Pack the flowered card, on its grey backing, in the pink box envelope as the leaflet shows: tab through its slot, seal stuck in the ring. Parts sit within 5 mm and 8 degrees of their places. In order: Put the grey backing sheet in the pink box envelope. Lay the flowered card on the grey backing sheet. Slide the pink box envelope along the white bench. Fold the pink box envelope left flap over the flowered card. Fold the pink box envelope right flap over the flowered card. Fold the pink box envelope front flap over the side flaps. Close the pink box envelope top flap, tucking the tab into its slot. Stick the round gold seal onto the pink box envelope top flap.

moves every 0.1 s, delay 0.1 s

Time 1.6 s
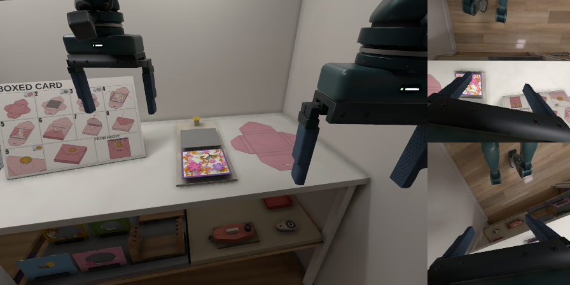C529 R540538300501600499400501505110e606496269 L453533345500600499400500504110e409491286 E502529

hold
R500499500 L500499500
R500495500e500495500 L500495500e500495500
R500490500e500489500 L500490500e500489500
R500485500e500484500 L500485500e500484500
R500481500e500481500 L500481500e500481500
R500476500e500478500 L500476500e501478500
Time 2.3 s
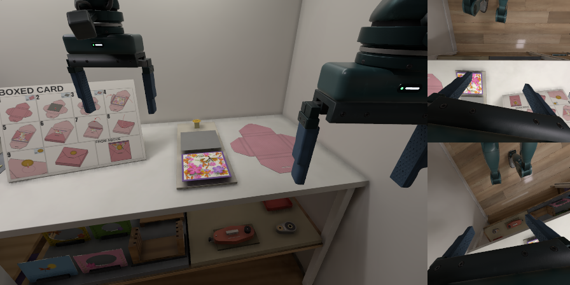C529 R540538300501600499400501505110e606496268 L453533345500600499400500504110e409491286 E502529

R500473500e499477500 L500473500e501477500
R500474500e499477500 L500474500e501478500
R500477500e500478500 L500478500e500479500
R500479500e500479500 L500479500e500478500
R500479500e500479500 L500479500e500478500
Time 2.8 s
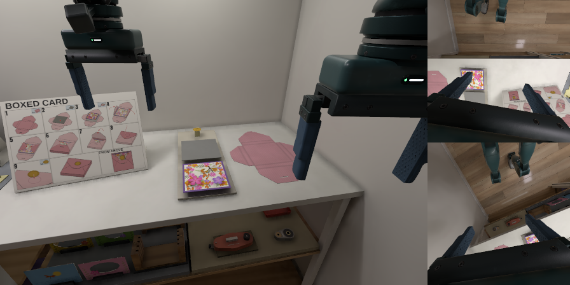C529 R540536300501600499400501505110e606495268 L453531345500600499400500504110e410491286 E502529

R500480500e500479500 L500479500e500479500
R500479500e500479500 L500479500e500479500
R500480500e500479500 L500480500e500479500
R500478500e500479500 L500478500e500479500
R500479500e500479500 L500479500e500479500
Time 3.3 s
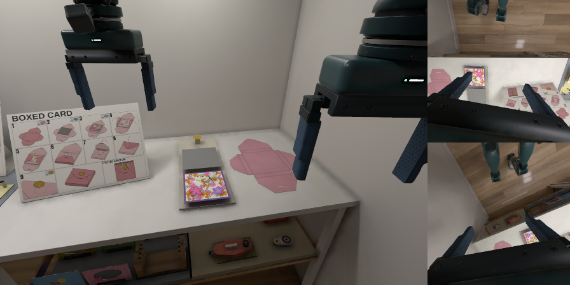C529 R540536300501600499400501505110e606495268 L453532345500600499400500504110e410491286 E502529

R500479500e500479500 L500479500e500479500
R500480500e500479500 L500480500e500479500
R500479500e500479500 L500479500e500479500
R500479500e500479500 L500479500e500479500
R500479500e500479500 L500479500e500479500
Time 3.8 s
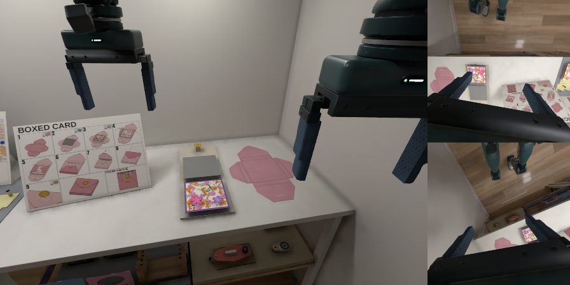C529 R540536300501600499400501505110e606495268 L453531345500600499400500504110e410491286 E502529

R500480500e500479500 L500480500e500479500
R500480500e500479500 L500480500e500479500
R500479500e500479500 L500479500e500479500
R500478500e500479500 L500478500e500479500
R500479500e500479500 L500479500e500479500
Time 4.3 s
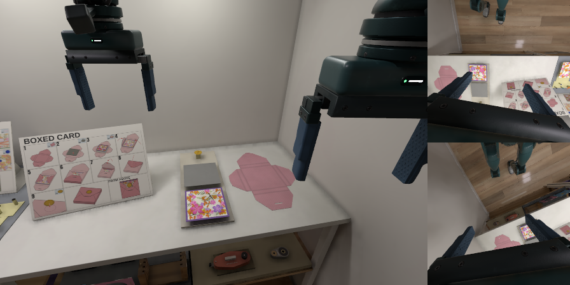C529 R540536300501600499400501505110e606495268 L453532345500600499400500504110e410491286 E502529

R500483500e501480500 L500483500e499480500
R500487500e501482501 L500487500e498482501
R500492500e501488501 L500492500e498488501
hold
hold
